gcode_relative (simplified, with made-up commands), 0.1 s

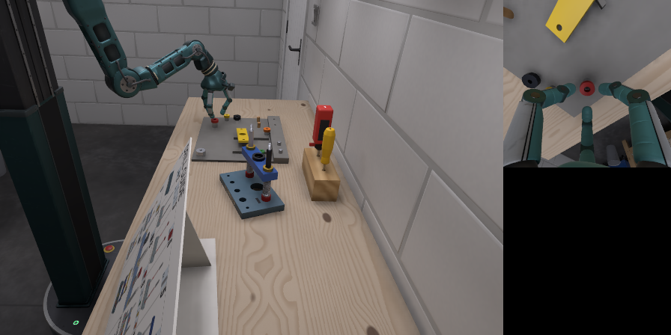R 428 225 72, 0 0 -100, -97 -26 0, 43, tips 0 -30 153, 26 15 152, -26 15 153. Base. Camera 499 -1008 547, 6 86 -51, 100 -4 4

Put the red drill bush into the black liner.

G91 G1 X0.0 Y0.1 Z-4.1 A0.0 B0.0 C0.0 S41.9
M100 (index) -1.1 -0.5 -0.8
M100 (middle) 1.1 -0.4 0.0
